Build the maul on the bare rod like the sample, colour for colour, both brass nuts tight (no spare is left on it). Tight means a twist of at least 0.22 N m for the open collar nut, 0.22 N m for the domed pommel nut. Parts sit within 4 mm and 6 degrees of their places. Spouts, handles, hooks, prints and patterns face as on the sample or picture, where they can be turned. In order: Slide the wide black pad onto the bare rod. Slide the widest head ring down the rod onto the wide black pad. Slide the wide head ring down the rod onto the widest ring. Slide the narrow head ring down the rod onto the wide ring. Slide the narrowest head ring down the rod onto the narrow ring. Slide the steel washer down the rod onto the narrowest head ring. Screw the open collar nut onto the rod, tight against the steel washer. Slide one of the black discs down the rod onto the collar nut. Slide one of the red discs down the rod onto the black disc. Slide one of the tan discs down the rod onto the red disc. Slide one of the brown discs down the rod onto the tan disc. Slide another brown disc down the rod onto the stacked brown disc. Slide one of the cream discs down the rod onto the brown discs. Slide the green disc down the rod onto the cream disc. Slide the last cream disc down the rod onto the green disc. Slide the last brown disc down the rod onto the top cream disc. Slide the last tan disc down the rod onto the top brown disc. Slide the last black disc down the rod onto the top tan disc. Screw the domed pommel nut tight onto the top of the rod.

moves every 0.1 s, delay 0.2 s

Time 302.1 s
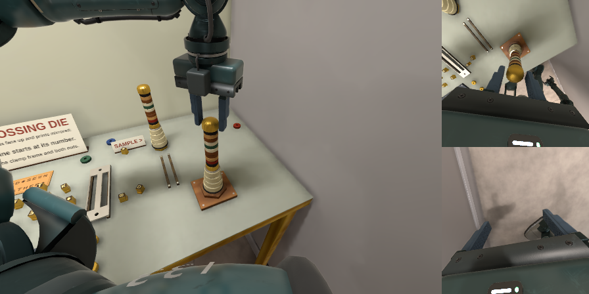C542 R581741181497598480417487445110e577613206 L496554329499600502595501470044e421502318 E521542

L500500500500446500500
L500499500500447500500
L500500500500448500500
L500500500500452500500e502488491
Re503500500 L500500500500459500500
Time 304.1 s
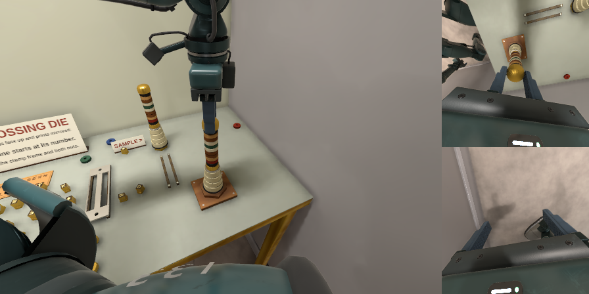C542 R581741181497598480417487445110e578613206 L496554329499600502503498600035e423490310 E521542

L500500500500528500500
L500500500500537500500
L500500500500546500500e497509506
L500500500500551500500
L500500500500553500500
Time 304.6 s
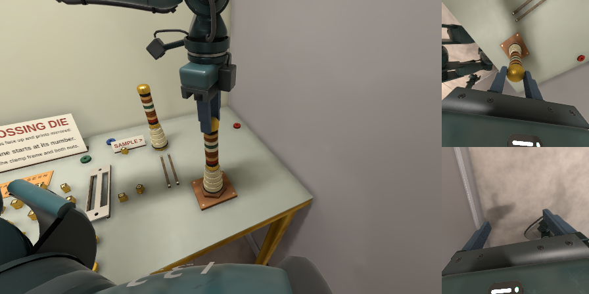C542 R581741181497598480417487445110e578613206 L496554329499600502544498590035e422494313 E521542

L500500501499554500500
L500500501499554500500e499510507
Re500500500 L500500500500554500500
L500500500500554500500
L500500500500554500500
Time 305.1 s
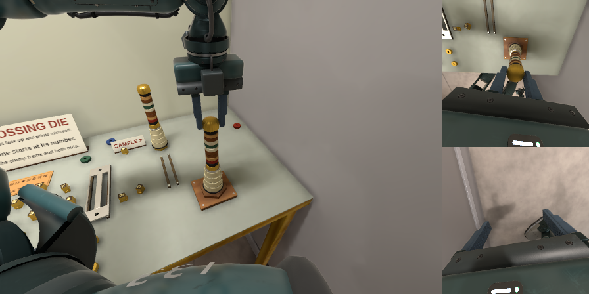C542 R581741181497598480417487445110e577613206 L496554329499600502599500512035e421500317 E521542

L500500500500554500500e500509505
L500500500500555500500
L500500500500555500500
L500500500500554500500e500508504
L500500500500554500500
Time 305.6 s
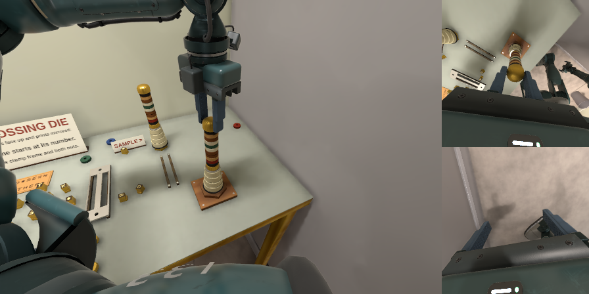C542 R581741181497598480417487445110e578613206 L496554329499600502562502421035e421505320 E521542

L501500500500554500500
L501500500500554500500e501508504
L500500500500554500500
L500500500500554499500
L500500500500554499500e500508503
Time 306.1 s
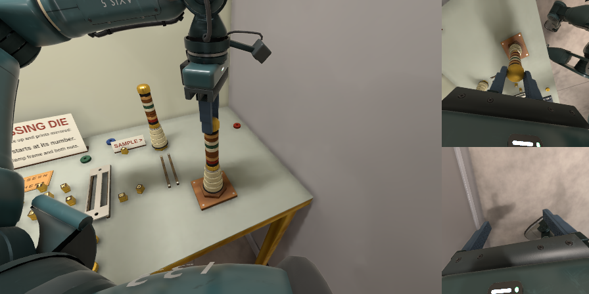C542 R581741181497598480417487445110e578613206 L496554329499600502466501406035e422510322 E521542

L501500500500554500500
L501500500500554500500
L501500500500555500500e501507503
Re497500500 L500500500500555500500
L500500500500554500500
